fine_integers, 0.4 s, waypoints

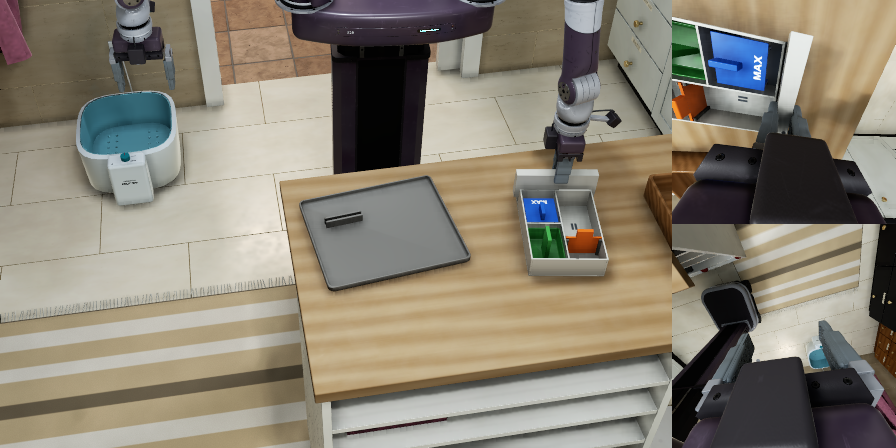R 203 -513 230, 0 0 -100, 0 -100 0, 94. L 394 343 84, 0 0 -100, -100 8 0, 19. Base. Camera 1766 -180 1361, -70 2 -71, 6 100 -2
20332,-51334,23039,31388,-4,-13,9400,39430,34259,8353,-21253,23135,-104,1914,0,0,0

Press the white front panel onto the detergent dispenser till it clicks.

20340,-51337,23037,31378,-4,-8,9400,39484,34213,7601,-21251,23133,-100,0,-12,10,-2
